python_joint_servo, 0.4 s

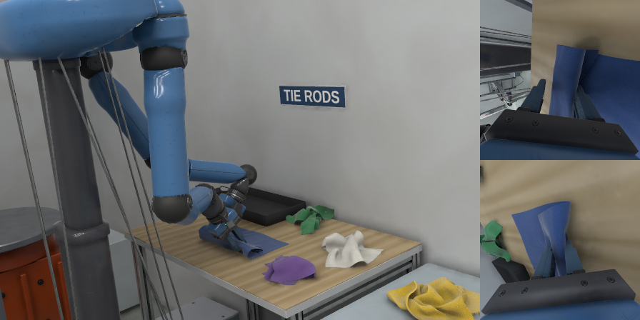R joints -43 -18 102 -23 -63 -39, 364 -59 888, 50 -1 -86, -86 1 -50, 23. L joints -19 21 55 14 -115 -70, 369 65 901, -66 0 -75, 75 -1 -66, 55. Torso joints 845. Base. Camera -632 -1452 1544, 58 78 -22, 79 -61 -9
right.servo_j([-0.748, -0.318, 1.779, -0.404, -1.097, -0.687])
right.gripper.move(0.023)
left.servo_j([-0.332, 0.359, 0.966, 0.240, -2.006, -1.227])
left.gripper.move(0.055)
torso.move(0.845)
base.move(0.000, 0.000, 0.000)

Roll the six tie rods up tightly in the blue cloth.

right.servo_j([-0.745, -0.318, 1.778, -0.400, -1.092, -0.687])
right.gripper.move(0.018)
left.servo_j([-0.374, 0.164, 1.365, 0.169, -1.943, -1.180])
left.gripper.move(0.066)
